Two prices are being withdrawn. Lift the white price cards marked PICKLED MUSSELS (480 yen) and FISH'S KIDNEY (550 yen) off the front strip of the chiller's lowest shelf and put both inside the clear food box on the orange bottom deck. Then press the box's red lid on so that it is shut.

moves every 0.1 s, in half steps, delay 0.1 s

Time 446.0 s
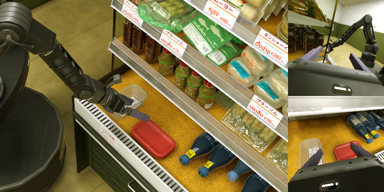C549 R520822509573566518546473415108e425706490 L478762596507511401400495492110e390737667

R511504483507536503500e502510620
R513504483507536503500e498520614
R511504483509536505500e496526603
R509506482509534505500e495528588
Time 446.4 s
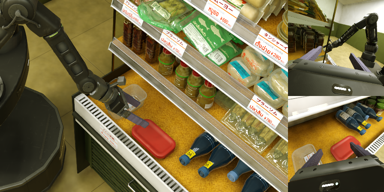C549 R523824505574568503522480404108e426708513 L478762596507511401400495492110e390737667

R509506482507534503500e496530573
R510506485507536503500e497528559
R508506484507536505500e500524547
R506506483507534505500e502522535
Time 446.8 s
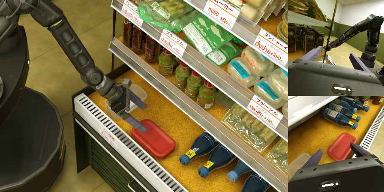C549 R525825502570570488496487401108e425714528 L478762596507511401400495492110e390737667

R506506483509536503500
R507506486509536503500
R507508486509534505500
R506508485507534505500
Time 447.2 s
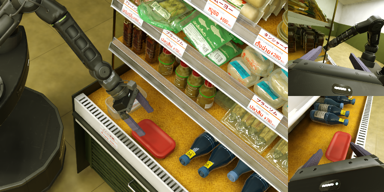C549 R527827498562574475470493405108e426718534 L478762596507511401400495492110e390737667

R506506485507534505500
R506506485509534503500
R506506485509534503500
R506506485509532505500
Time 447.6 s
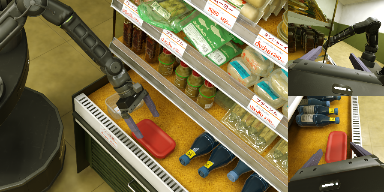C549 R529829495552578465446497416108e430721533 L478762596507511401400495492110e390737667

R504506489507528505500
R503504491506522502500
R502502494504514501500
R501500496502506501500
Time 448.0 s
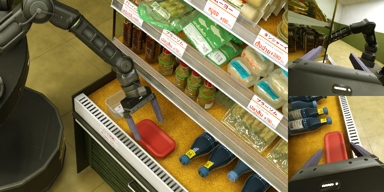C549 R530830493541581459429500429108e435724529 L478762596507511401400495492110e390737667

hold
hold
R505506498e511504489
R511514498e516512485
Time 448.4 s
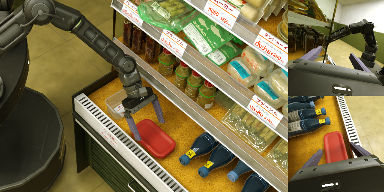C549 R531830493539582458427500431108e436725529 L478762596507511401400495492110e390737667

R514514497e515514488
R510512497e514512492
R505512498e512510492
R503518497e511512493
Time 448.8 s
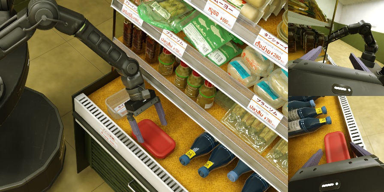C549 R533833492539582458427500431108e439727526 L478762596507511401400495492110e390737667

R501522496e512514492
R501524496e513514488
R501522496e513512488
R501518496
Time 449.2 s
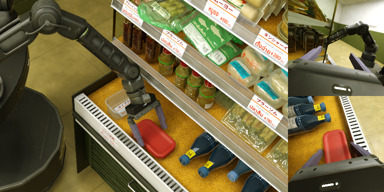C549 R534838492539582458427500431108e441730524 L478762596507511401400495492110e390737667

R501510498
R498502499500502500500
hold
hold
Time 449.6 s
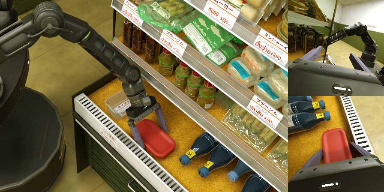C549 R534841492539582458427499432108e443731523 L478762596507511401400495492110e390737667

R499498497501500498484
hold
hold
hold
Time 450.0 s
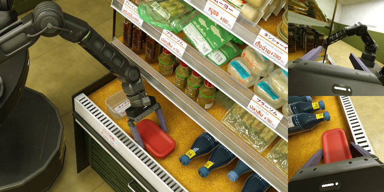C549 R534841491539582458427500432108e442731524 L478762596507511401400495492110e390737667

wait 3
R498500499500500500494
hold
hold
R497478501
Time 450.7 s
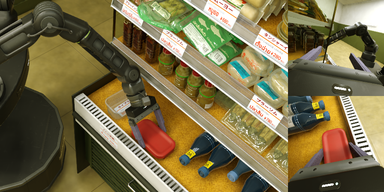C549 R534841491539582458427500432097e442731524 L478762596507511401400495492110e390737667

R494456500e489466472
R478438490e479444454
R464432482502498501500e468432450
R460444487502486501500e459434461
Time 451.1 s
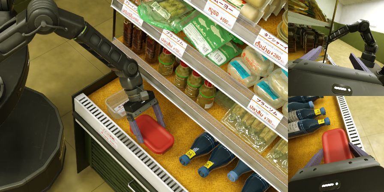C549 R531831490540582458427500432097e439724519 L478762596507511401400495492110e390737667

R460462498501474498500e456444475
R466480506501468496500e460458487
R472490513503466497500
R477494517503466499500
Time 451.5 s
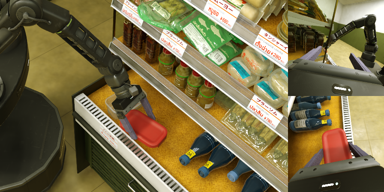C549 R523824491549581468443502418097e430711513 L478762596507511401400495492110e390737667

R478496519503466499500
R481496523503466497500
R481494527501466496500
R482494532501464496500
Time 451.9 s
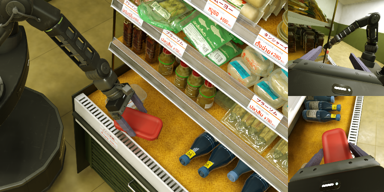C549 R519823496556581484466505406097e424706512 L478762596507511401400495492110e390737667

R483496534503464497500
R487496536503466497500
R488496538503466497500e495496496
R488496538503466497500e497494486
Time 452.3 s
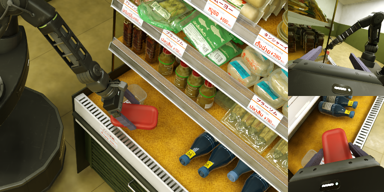C549 R516822504560580501493507400097e420705516 L478762596507511401400495492110e390737667

R488496538503466497500e499496485
R488496538503464497500
R486496537503464497500
R485494539503464497500
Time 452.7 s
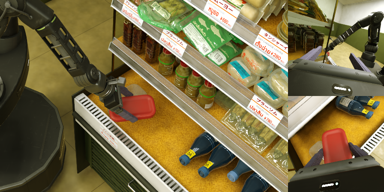C549 R513821513560578519520508402097e420704513 L478762596507511401400495492110e390737667

R483494539503466497500
R484496537503466497500
R484496537503464497500
R487494536503466497500
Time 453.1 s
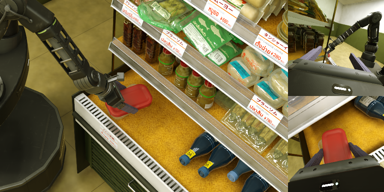C549 R510821521554576536546509411097e421703510 L478762596507511401400495492110e390737667

R488494532503470497500e510506502
R489496524503478499500
R492498516501486498500
hold
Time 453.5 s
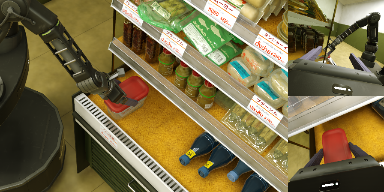C549 R508820528547575547563510423097e423705509 L478762596507511401400495492110e390737667

hold
hold
R499520497
R498538499
R498530499
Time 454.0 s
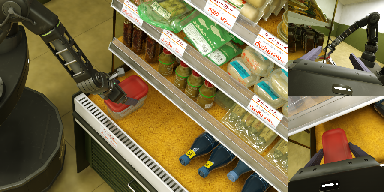C549 R507822528546575548564510424097e424706509 L478762596507511401400495492110e390737667

R500512500
R501502503
R505500504
R507498505
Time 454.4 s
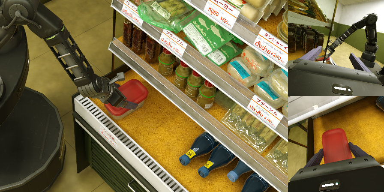C549 R508826529546575548564509424097e427708510 L478762596507511401400495492110e390737667

R506498507
R504502506496498505500
R501506503492498510500
R500510500491498512500
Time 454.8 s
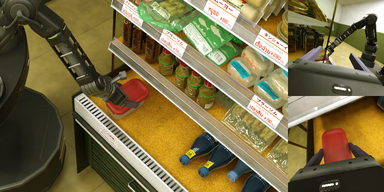C549 R509827530545576547564510424097e428709511 L478762596507511401400495492110e390737667

R500508500492500510500
R497504503493500506500
R493500506
R492500505
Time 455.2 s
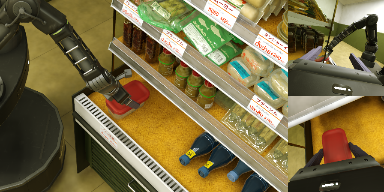C549 R509828531539582543564510424097e428710515 L478762596507511401400495492110e390737667

R492498505501500498500
R494500504497500497500
R497502503494500493500
R497504503492500493500
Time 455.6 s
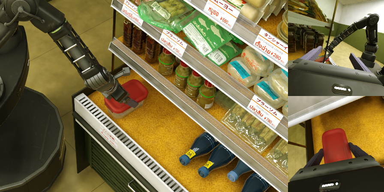C549 R508829532540582542564508424097e427709516 L478762596507511401400495492110e390737667

R497504501490500492500
R498504499
R499504497
hold
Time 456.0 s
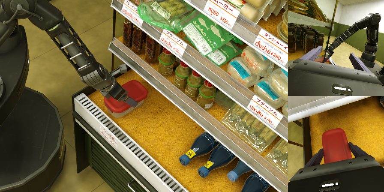C549 R508830533544582537564500423097e425709517 L478762596507511401400495492110e390737667

R499500497
hold
hold
R498500499500500500510
R498500499500500500509
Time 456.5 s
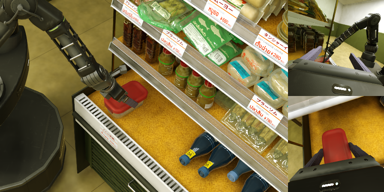C549 R508830533544582537564500423097e426709517 L478762596507511401400495492110e390737667

hold
hold
hold
hold
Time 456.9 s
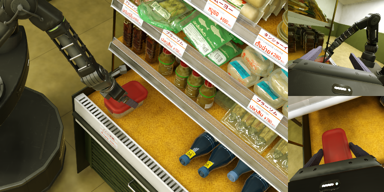C549 R508831533544582537564500423106e426709517 L478762596507511401400495492110e390737667

R499490497
R499476497
R498470499e482488502
R498476499
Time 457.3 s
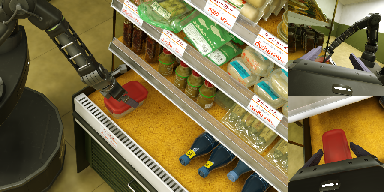C549 R508828532544582537564500423106e424708517 L478762596507511401400495492110e390737667

R498482499500500500460
R500486500500500500460
R502492501500500500460
R505496504
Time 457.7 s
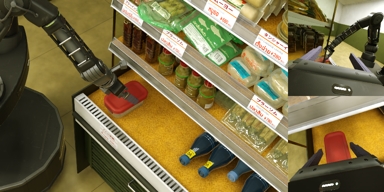C549 R508824533544582537564500423106e422706517 L478762596507511401400495492110e390737667

R505500504500500500460
R503502503500500500460
R502506501501500498463
R500512500
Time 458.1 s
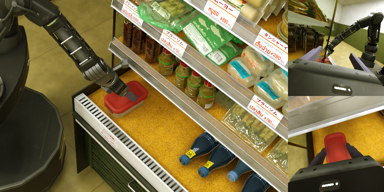C549 R509824534543582537564500423074e422707518 L478762596507511401400495492110e390737667

R498514499
R498514499
R499516497
R500522496
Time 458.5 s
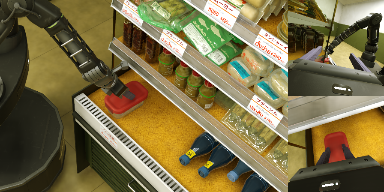C549 R509827534544582537564500423046e424708517 L478762596507511401400495492110e390737667

R500528496
R500534496
R500536496
hold
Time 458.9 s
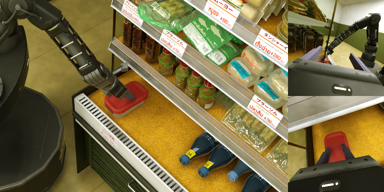C549 R509827534544580540564503423047e425708516 L477762596507511401400495492110e390737667

hold
R500518496
R498500495489500500509
R490478488e474482507
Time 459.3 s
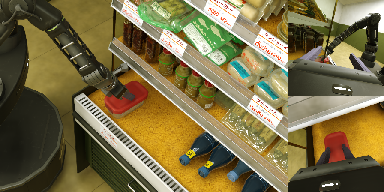C549 R509827534544581540564503423046e425708516 L478762596507511401400495492110e390737667

R479456477494500498535e460468494
R460444464e448458472
R446446450498500499540e441456459
R446452450500500500533e439460456
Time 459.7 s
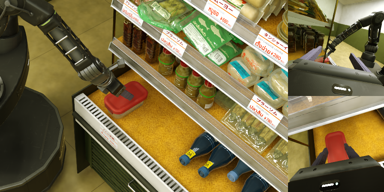C549 R504819529544582537564500423069e417702513 L478762596507511401400495492110e390737667

R450460456500500500532
R463470467
R475482480
R489492489
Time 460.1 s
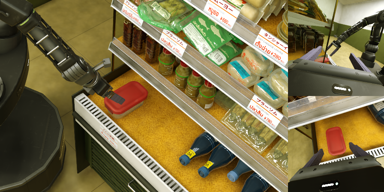C549 R494810520545582537564500423105e405695504 L478762596507511401400495492110e390737667

hold
hold
hold
hold
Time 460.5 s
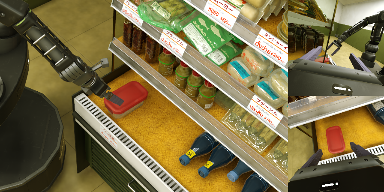C549 R493809519544582537564500423110e403694503 L478762596507511401400495492110e390737667

hold
hold
hold
hold
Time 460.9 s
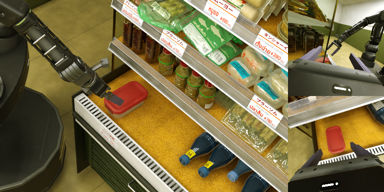C549 R493810519544582537564500423110e403694503 L478762596507511401400495492110e390737667

hold
hold
hold
hold
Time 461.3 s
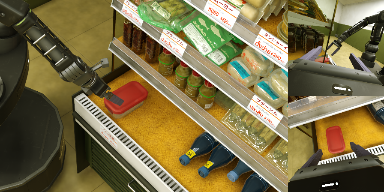C549 R493810519544582537564500423110e403694503 L478762596507511401400495492110e390737667

done
